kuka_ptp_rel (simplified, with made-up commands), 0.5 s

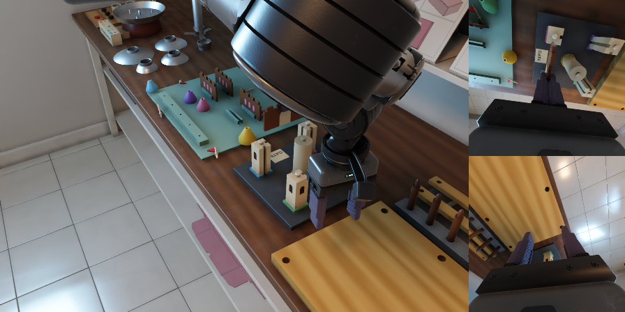R joints 71 72 -107 122 -62 -23 40, 300 -340 222, 0 0 -100, -99 -11 0, 57. L joints 66 22 -102 106 -76 -27 13, 324 70 193, -1 1 -100, 34 -94 -1, 5. Torso joints 707. Base. Camera 67 -816 748, 11 78 -61, 98 -17 -4

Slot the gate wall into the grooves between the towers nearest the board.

R: PTP_REL {A1 0.04, A2 0.04, A3 0.02, A4 0.01, A5 -0.05, A6 0.03, A7 -0.01}
L: PTP_REL {A1 1.05, A2 -2.14, A3 -4.01, A4 -2.97, A5 4.36, A6 0.65, A7 -0.18}
L: GRIP(0.5)
